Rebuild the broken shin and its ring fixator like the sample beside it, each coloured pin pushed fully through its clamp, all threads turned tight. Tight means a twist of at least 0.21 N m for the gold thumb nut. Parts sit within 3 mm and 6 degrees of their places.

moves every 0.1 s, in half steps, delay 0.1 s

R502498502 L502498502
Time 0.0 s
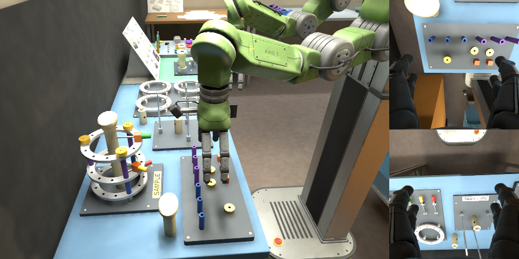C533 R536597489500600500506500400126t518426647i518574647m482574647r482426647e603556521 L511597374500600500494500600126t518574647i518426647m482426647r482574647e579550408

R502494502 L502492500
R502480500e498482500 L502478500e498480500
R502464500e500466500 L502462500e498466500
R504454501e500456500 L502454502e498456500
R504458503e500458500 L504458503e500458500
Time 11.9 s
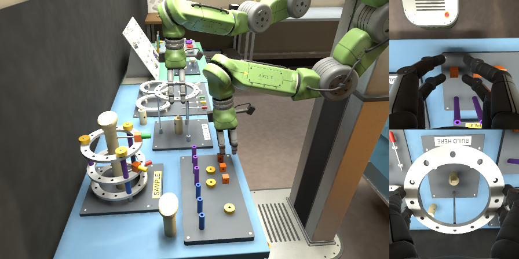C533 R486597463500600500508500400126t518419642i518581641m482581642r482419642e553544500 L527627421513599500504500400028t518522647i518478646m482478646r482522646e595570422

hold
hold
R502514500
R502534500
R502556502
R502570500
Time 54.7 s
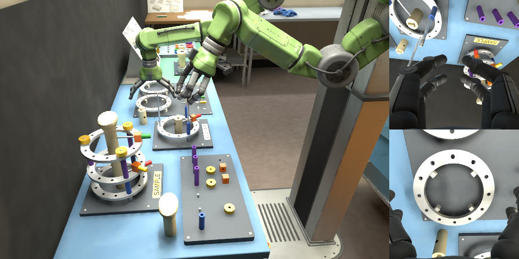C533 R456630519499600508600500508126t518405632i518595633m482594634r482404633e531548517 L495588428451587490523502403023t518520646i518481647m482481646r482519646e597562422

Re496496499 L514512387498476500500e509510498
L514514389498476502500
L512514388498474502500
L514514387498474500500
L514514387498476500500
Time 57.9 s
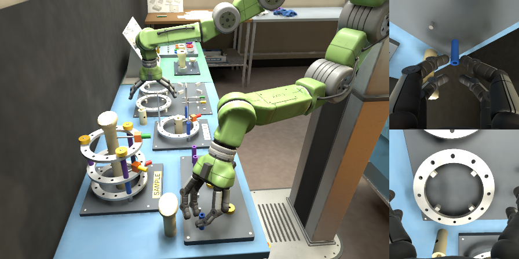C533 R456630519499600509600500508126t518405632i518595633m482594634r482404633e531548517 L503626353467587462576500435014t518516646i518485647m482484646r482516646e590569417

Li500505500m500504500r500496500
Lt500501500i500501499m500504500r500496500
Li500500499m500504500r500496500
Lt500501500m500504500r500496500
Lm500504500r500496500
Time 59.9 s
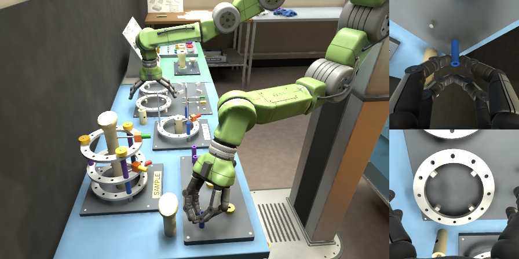C533 R456630519499600509600500508126t518405632i518595633m482594634r482404633e531548517 L503623354467586462576500435008t518513646i518489646m482495646r482505646e591568417

L487430548500514498500
L478432573500518498500
L473440586498518500500
L471450596500520500500
L471456598500520500500
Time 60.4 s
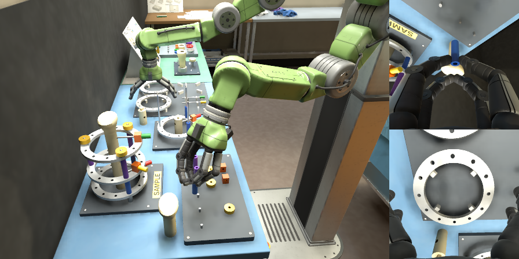C533 R456630519499600509600500508126t518405632i518595633m482594634r482404633e531548517 L497607372462586466565499424008t518513646i518489646m482495646r482505646e592566419

L468458600500520500500
L468460600500520500500
L468460600500520500500
L468460600500520498500
L468460600500520500500
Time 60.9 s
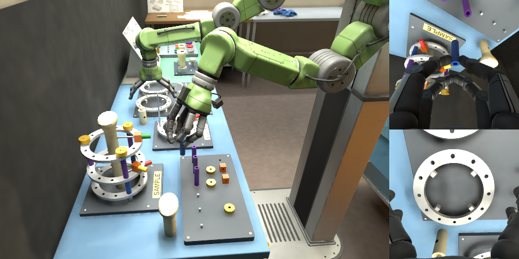C533 R456630519499600509600500508126t518405632i518595633m482594634r482404633e531548517 L488597398458586472551498414008t518513646i518489646m482495646r482505646e589563421

L468460600500520500500
L469462598500520500500
L469460598500520500500
L471460598500520500500
L469460598502520500500
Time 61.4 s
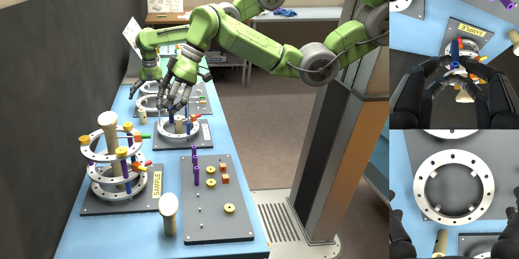C533 R456630519499600509600500508126t518405632i518595633m482594634r482404633e531548517 L479587424453586479536497407008t518513646i518489646m482495646r482505646e580559425

L469460598502520500500
L470462600500520500500
L470464600500520500500
L468470600500520500500
L469484598500520500500
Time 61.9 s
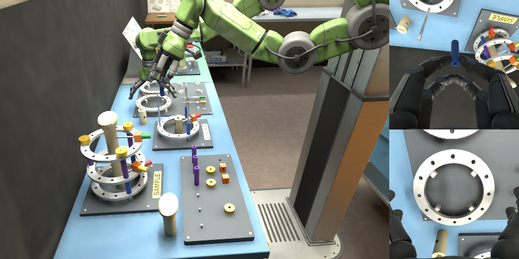C533 R456630519499600509600500508126t518405632i518595633m482594634r482404633e531548517 L470578450451586487519496402008t518513646i518489646m482495646r482505646e569553433

L472498590500518500500
L483518556500512500500
L494528521502506500500
L502522502
L505508497502502502500
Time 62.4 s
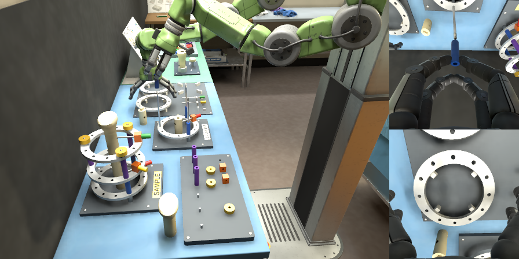C533 R456630519499600508600500508126t518405632i518595633m482594634r482404633e531548517 L466582463450586492510496401008t518513646i518489646m482495646r482505646e564552438

L505500497
hold
hold
hold
L500500498
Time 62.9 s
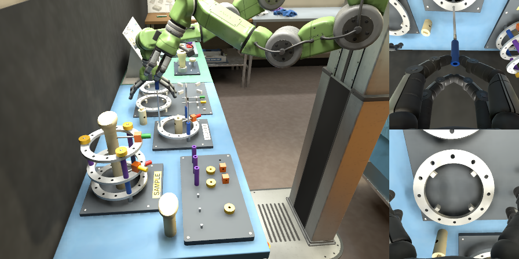C533 R456630519499600508600500508126t518405632i518595633m482594634r482404633e531548517 L466582463450586492509496401008t518513646i518489646m482495646r482505646e565552438

L501504496502502498500
L501508496505502497500
L501510496
L502508498
L502508498
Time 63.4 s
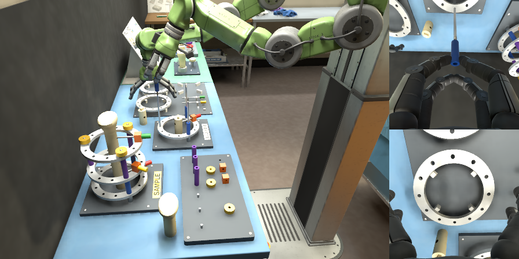C533 R456630519499600509600500508126t518405632i518595633m482594634r482404633e531548517 L465584462451587494508498400008t518513646i518489646m482495646r482505646e564553437

L502506498
hold
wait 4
L504498499
hold
hold
